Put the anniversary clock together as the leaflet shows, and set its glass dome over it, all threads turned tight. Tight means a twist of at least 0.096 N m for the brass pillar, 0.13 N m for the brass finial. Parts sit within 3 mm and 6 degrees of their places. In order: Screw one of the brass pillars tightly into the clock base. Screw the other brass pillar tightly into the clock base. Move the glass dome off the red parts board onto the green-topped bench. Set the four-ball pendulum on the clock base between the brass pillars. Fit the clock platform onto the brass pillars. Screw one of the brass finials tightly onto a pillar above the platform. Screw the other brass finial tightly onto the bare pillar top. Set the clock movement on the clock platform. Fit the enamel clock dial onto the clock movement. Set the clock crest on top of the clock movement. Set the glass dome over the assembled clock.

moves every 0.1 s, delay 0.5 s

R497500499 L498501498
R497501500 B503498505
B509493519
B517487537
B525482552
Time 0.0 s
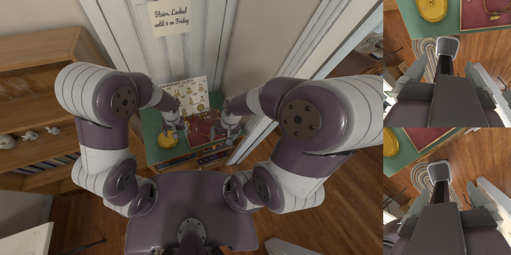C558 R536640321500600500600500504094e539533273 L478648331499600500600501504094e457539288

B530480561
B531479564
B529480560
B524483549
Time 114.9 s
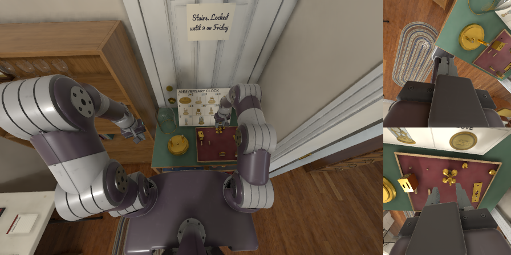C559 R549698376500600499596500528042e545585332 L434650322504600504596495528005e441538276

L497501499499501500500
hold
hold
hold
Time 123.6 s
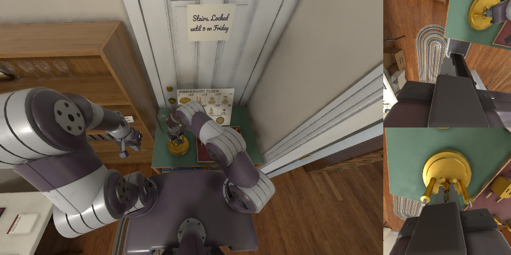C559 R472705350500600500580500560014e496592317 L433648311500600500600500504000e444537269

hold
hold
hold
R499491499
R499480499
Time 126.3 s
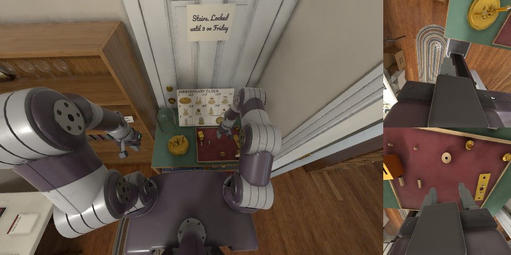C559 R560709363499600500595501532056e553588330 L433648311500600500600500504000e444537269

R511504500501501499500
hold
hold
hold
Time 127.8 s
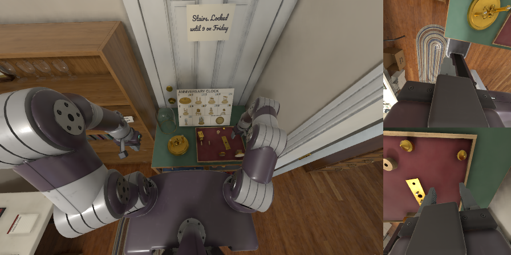C559 R583717366500600501597500525059e568598330 L433648311500600500600500504000e443537269

R482491490499501500500
R471484485
R462481481499501500500
R460492480499502500500
R464506481
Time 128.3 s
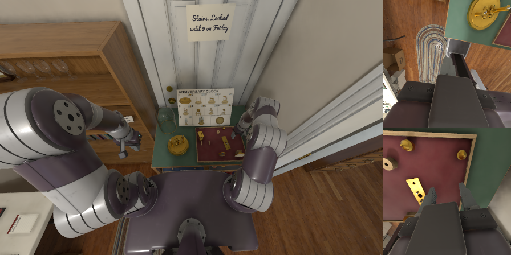C559 R583716366500600501597500525059e568598330 L433648311500600500600500504000e443537269

R478515488
R491517495
R498512498
hold
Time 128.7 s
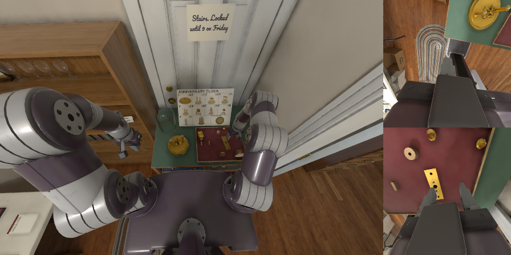C559 R570710359500600500597500523059e561590329 L433648311500600500600500504000e443537269

R498500498
hold
hold
hold
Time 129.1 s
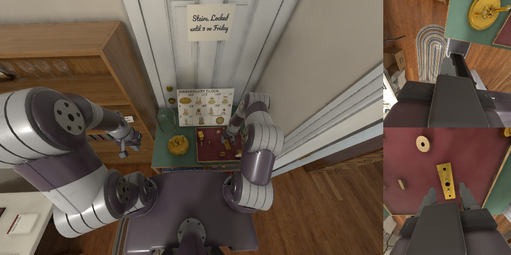C559 R563716355500600499597500522059e556593330 L433648311500600500600500503000e443537269

hold
hold
R499509499501500499488
R500517499501500499487
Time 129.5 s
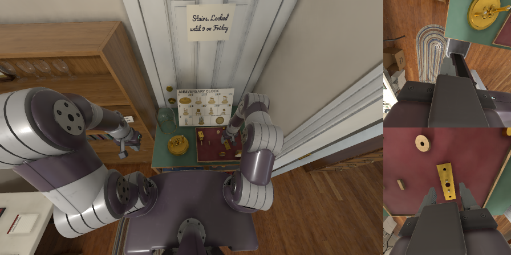C559 R563716355500600499597500522059e556593330 L433648311500600500600500504000e444537269

R500518498
R499513499
hold
R498502498500500500500
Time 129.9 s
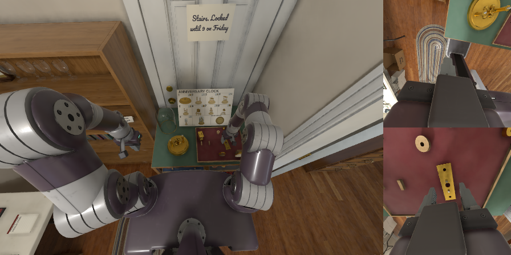C559 R563718356500600500597500522046e556594330 L433648311500600500600500503000e443537269

hold
R499500498500500500477
hold
hold
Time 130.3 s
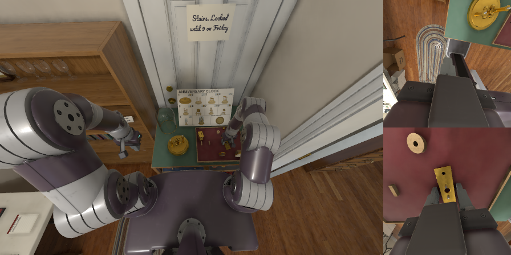C559 R563723355500600500597500522046e556599331 L433648311500600500600500504000e443537269

hold
hold
hold
R499492499
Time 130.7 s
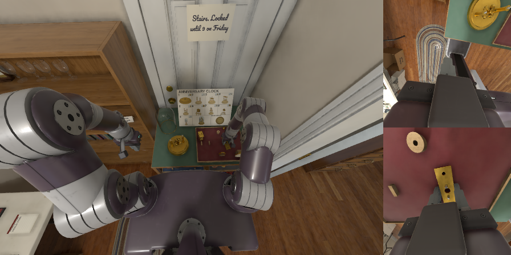C559 R563723355500600500597500522033e557600331 L433648311500600500600500504000e444537269

R497483499500501499500
R487474498500506499500
R475470497500513500500
R460473496500520500500
R450479495499526500500
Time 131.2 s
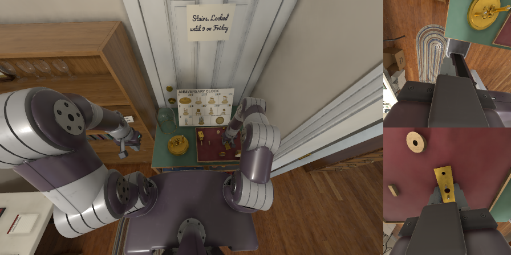C559 R563723355500600500597500522034e557599331 L433648311500600500600500504000e443537269

R445482495499528500500
R444482496500529501500
R445482495500529501500
R445482495500529501500
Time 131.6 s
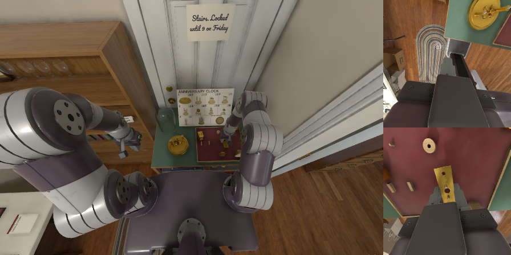C559 R556712355500600501600500509034e552590329 L433648311500600500600500504000e443537269

R444482495500529501500
R444483495499529500500
R444483495499529500500
R445483495500528501500
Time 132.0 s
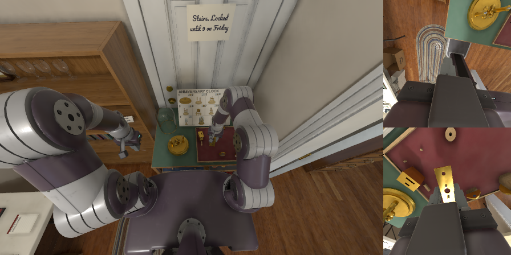C559 R534704353501600500595499468034e536582327 L433648311500600500600500504000e444537269

R449484496500526501500
R455486496500523501500
R466490497500517501500
R478494497500511501500
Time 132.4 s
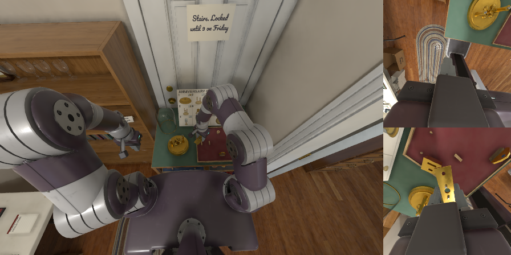C559 R511696351501600500573499432034e521577322 L433648311500600500600500504000e444537269

R488497498500506500500
R495499499500502500500
hold
hold
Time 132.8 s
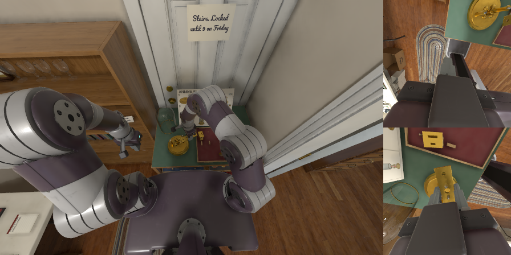C559 R492689349501600500544500410034e510574316 L433648311500600500600500504000e444537269

R498500499
hold
hold
hold
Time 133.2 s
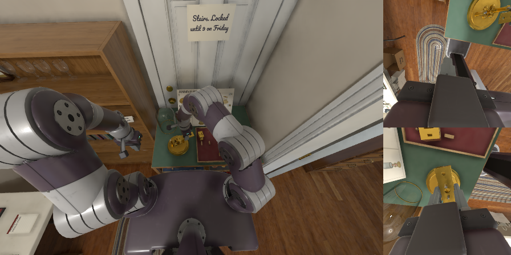C559 R488688349500600500538500407034e507574315 L433648311500600500600500503000e444537269

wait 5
R499501499
hold
hold
hold
R489501500
R479501500
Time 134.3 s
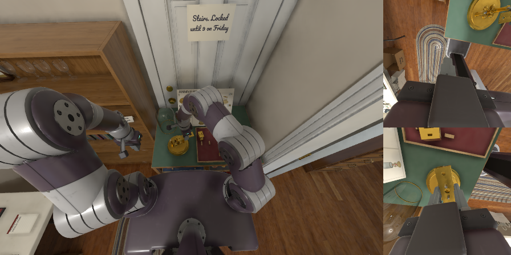C559 R488688349500600500538500407034e507574315 L433648311500600500600500504000e444537269

R471502501
R467502502
R472505501
R481508500
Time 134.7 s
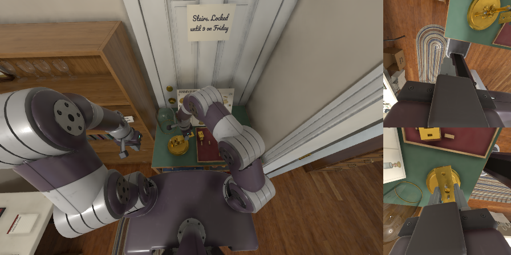C559 R486688349500600500538500407034e506575315 L433648311500600500600500504000e444537269

R491506499
R497502499
hold
hold
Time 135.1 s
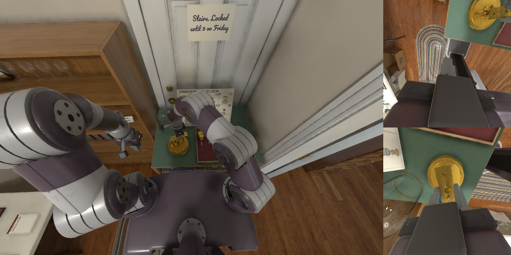C559 R475690350501600500538499407034e500579314 L433648311500600500600500504000e444537269

R498501499
R498503499
R498505499
R499506499
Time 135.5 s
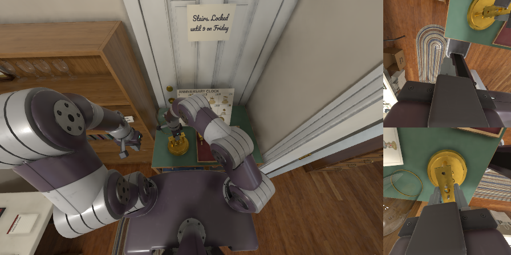C559 R473691350500600500538500407034e499581314 L433648311500600500600500503000e444537269

R499506499
R499506499
R499506499
R499506499
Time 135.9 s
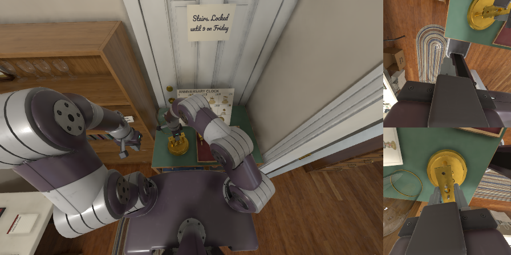C559 R473692350500600500538500407034e498582314 L433648311500600500600500504000e444537269

R499506499
R499506499
R499508499
R499501500
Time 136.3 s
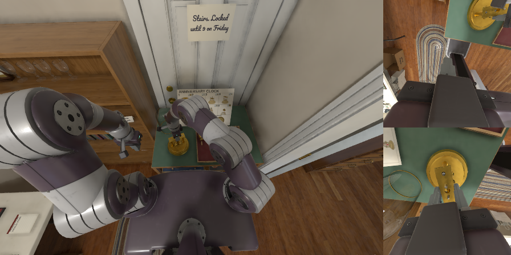C559 R472695350500600500538500407034e498584315 L433648311500600500600500504000e444537269

hold
hold
R499501499
hold
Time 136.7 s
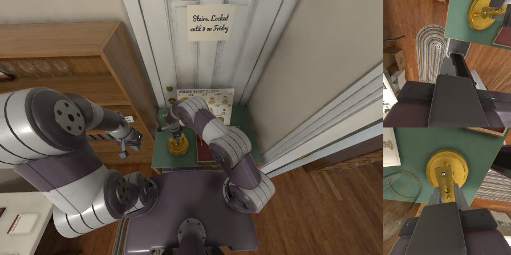C558 R472695350500600500538500407034e498585316 L433648311500600500600500504000e444537269

hold
R499501499500500500512 L498501498
hold
hold
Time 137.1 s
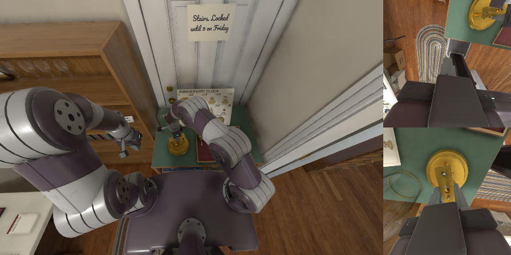C559 R472695350500600500538500407034e498585315 L433648311500600500600500504000e444537269

hold
R500492499
R503483500500499500500
R515480505500494499500
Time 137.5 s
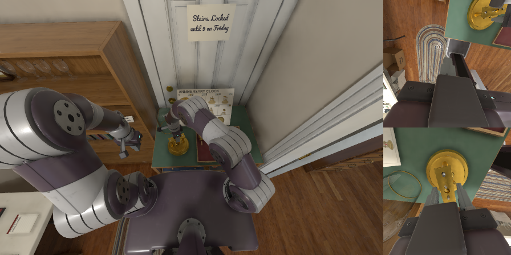C559 R472695350500600500538500407046e498585315 L433648311500600500600500504000e444536269

R530484510500488499500
R543497515500483500500
R550510518500480500500
R552516519500479499500
R553518518500479499500
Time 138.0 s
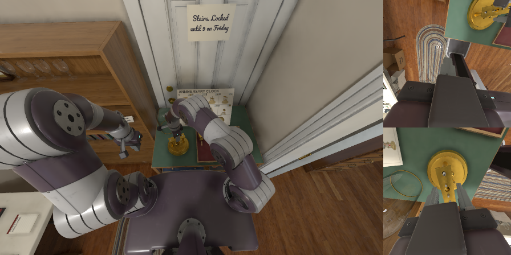C559 R473692350500600500538500408046e499581315 L433648311500600500600500504000e444536268

R553518518500480499500
R553517518501480499500
R553517518501479499500
R554517518501479499500
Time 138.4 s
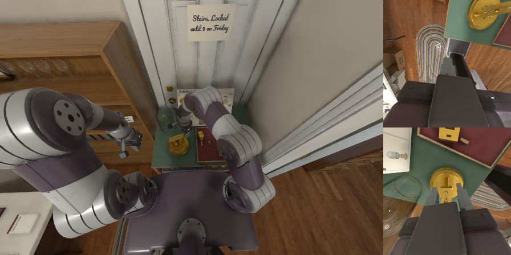C559 R493690358499600500562500421046e512578321 L433648311500600500600500503000e444536269

R554518518500479499500
R553517519501479499500
R553517519501479499500
R553517518501480498500
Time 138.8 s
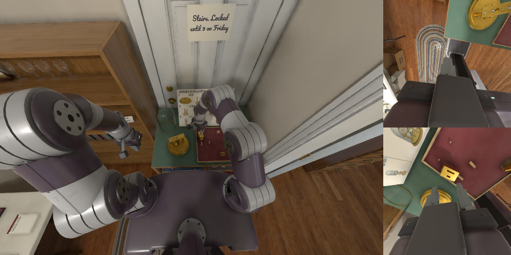C559 R516698367499600500582500443046e526584328 L433648310500600500600500504000e444536268

R549516517501481498500
R543514514501483499500
R532510510501487499500
R521507506501492499500
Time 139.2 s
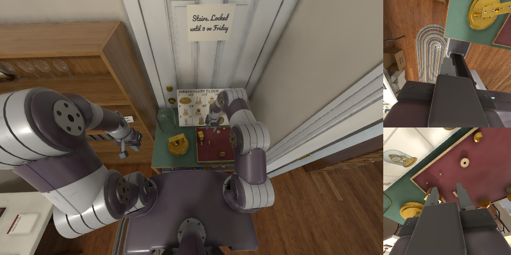C559 R539705375499600499596501472046e541592333 L433648310500600500600500504000e444536268

R509503503501496499500
R502501500
hold
hold
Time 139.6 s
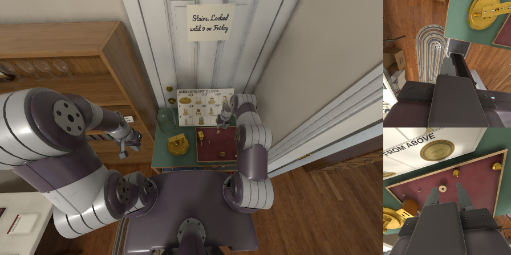C559 R557711382499600499600501495046e550600335 L433648310500600500600500504000e444536268

hold
hold
hold
hold
